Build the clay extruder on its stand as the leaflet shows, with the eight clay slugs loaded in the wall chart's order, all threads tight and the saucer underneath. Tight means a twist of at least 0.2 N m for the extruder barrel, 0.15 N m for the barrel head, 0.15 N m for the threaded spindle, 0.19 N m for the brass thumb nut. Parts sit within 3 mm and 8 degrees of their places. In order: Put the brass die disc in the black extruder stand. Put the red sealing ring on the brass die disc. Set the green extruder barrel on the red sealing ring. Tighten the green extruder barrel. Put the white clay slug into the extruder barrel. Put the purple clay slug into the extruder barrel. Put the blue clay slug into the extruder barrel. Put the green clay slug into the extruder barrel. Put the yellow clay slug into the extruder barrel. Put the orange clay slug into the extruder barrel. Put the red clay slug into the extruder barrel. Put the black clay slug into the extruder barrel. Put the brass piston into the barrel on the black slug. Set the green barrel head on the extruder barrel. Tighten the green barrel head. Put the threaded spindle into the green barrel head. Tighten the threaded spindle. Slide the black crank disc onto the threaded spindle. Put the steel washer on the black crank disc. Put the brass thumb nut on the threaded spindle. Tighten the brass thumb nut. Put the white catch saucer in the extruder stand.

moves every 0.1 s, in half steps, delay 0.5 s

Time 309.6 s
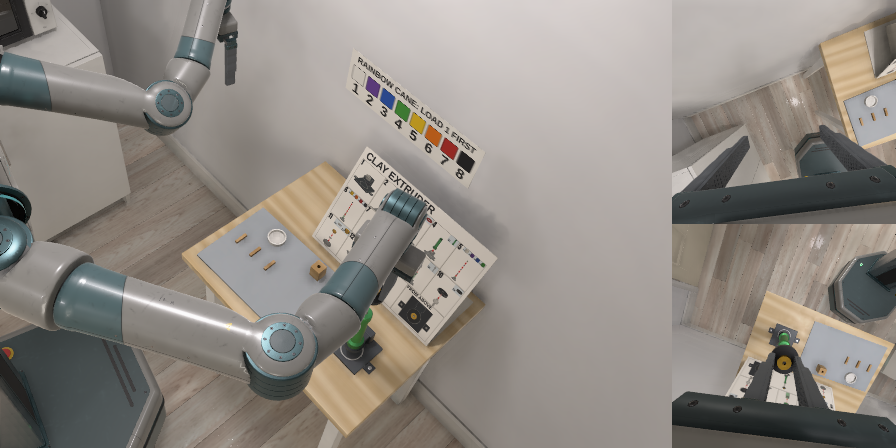C555 R555788406500600500407500536033e504717337 L460788562500600500552500414128e439752486

R497498501500348500500e503498511 Le500498504
R497498501500348500500
R497498501500348500500
R496496500500348500500
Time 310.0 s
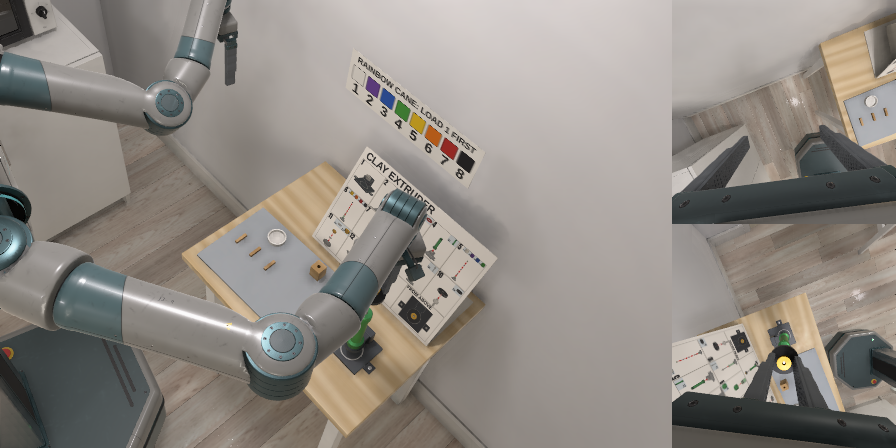C555 R555788406500600500406500465033e504717337 L460788562500600500552500414128e439752486

R496496500500378500500
R497496501498422499481
R497498501
hold
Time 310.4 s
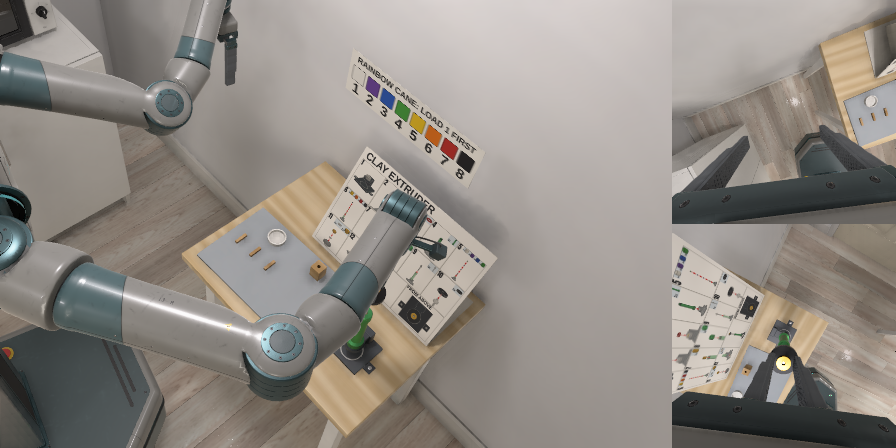C555 R555788406500600500473500404033e504717336 L460788562500600500552500414128e439752486

hold
R498498499500500500500
R498498499500528500500
R497498501500574500500
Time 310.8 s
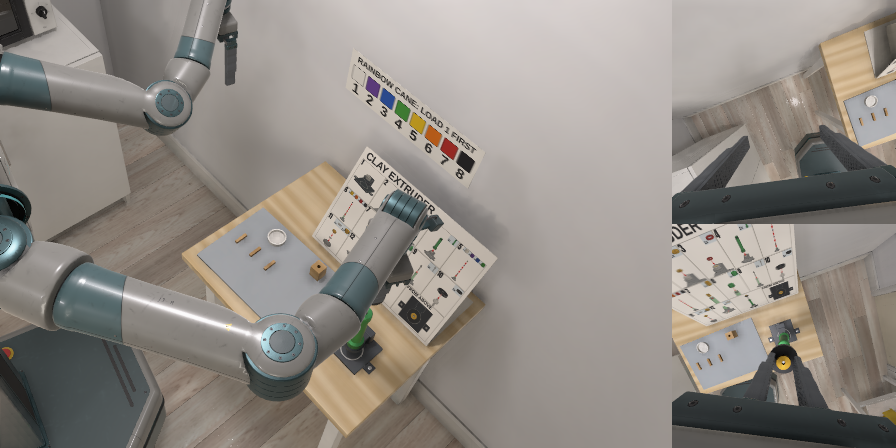C555 R555787406500600500534500406024e504717337 L460788562500600500552500414128e439752486

R497498501498616499500e503498511
R497498501498640499500
R497498501500648500500
R496498500500652500500
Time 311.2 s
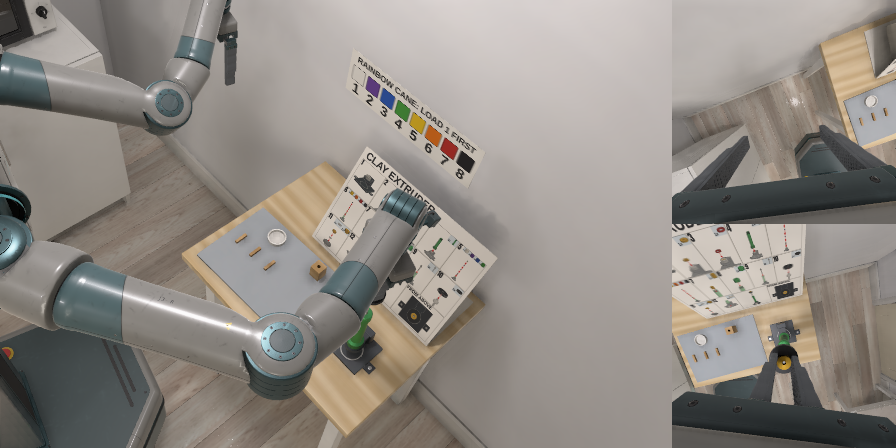C555 R555787406500600500537500407024e504717337 L460788562500600500552500414128e439752486

R496498500500652500500
R496498500500652500500
R497498501500652500500e503498508
R497498501500654500500
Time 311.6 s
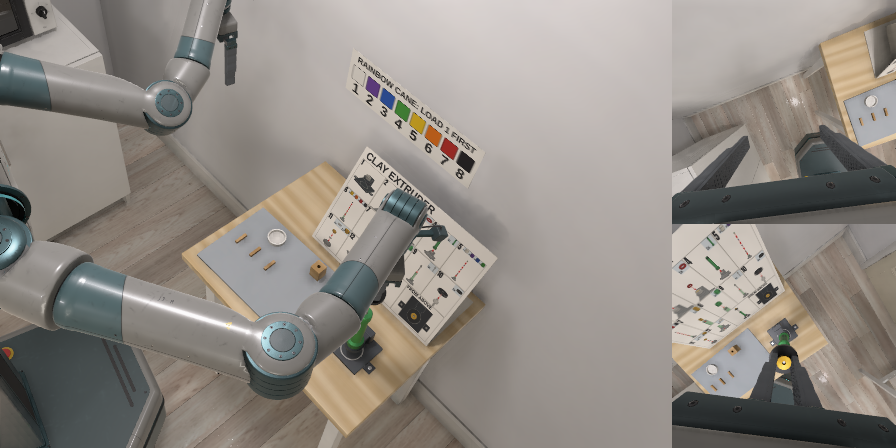C555 R555788406500600500478500402024e504717337 L460788562500600500552500414128e439752486

R497498501498654499500
R497498501498654499500
R496498500498652499500
R496498498500652500500
